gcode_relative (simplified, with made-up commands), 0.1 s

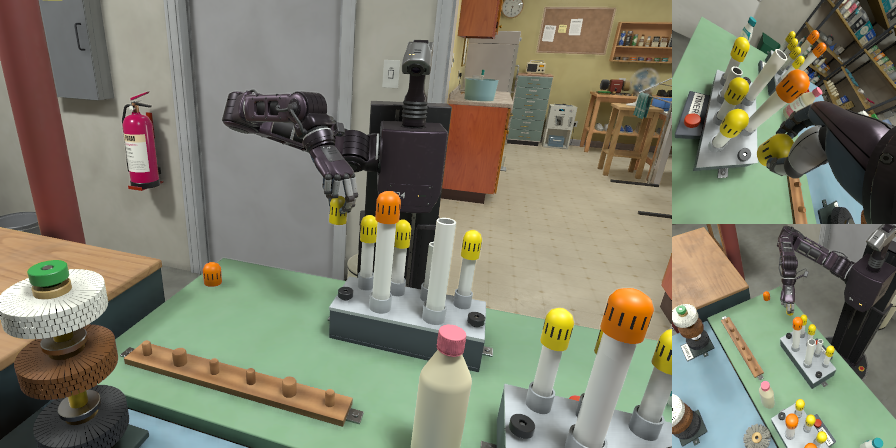R 444 -172 1157, 0 0 -100, 75 66 0, 29, tips 13 18 104, 20 59 105, 5 60 105, -8 34 48, -18 33 44. Base. Camera 1281 -122 1451, -93 -6 -37, -8 100 3

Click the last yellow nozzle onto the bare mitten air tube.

G91 G1 X-7.5 Y20.4 Z9.5 A0.0 B0.2 C0.8 S14.6
M100 (ring) -0.9 0.9 -1.1
M100 (little) -0.2 1.0 -0.9
